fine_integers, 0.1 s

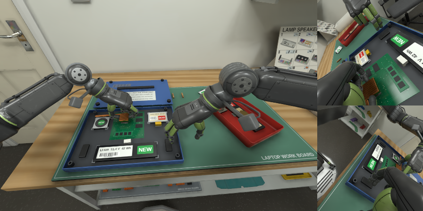R 323 -122 850, 0 -6 -100, 5 100 -6, 66, tips 15 6 124, 23 87 125, 7 87 125, -10 41 66, -22 39 59. L 459 81 815, 0 -1 -100, 6 100 -1, 19, tips 17 -23 107, 17 -69 108, 6 -45 63, -10 -43 56, -22 -42 51. Base. Head -7 43. Camera 104 -11 1206, 72 -9 -68, -12 -99 0
32345,-12224,84953,843,31328,-901,6568,1544,648,12444,2345,8693,12548,660,8739,12509,-1031,4066,6567,-2170,3937,5941,45927,8114,81511,865,31358,-115,1934,1679,-2263,10705,1690,-6884,10826,646,-4509,6285,-1004,-4312,5586,-2195,-4184,5102,0,0,0,-1238,7506

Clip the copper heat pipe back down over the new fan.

32337,-12227,84952,838,31310,-920,6568,1551,658,12446,2347,8703,12556,666,8784,12509,-1033,4070,6548,-2119,3917,5940,45960,8123,81308,860,31091,122,428,1679,-3763,10105,1990,-5284,10026,646,-4509,6385,-1004,-4312,5686,-2158,-4189,5116,0,2,-1,-1243,7504
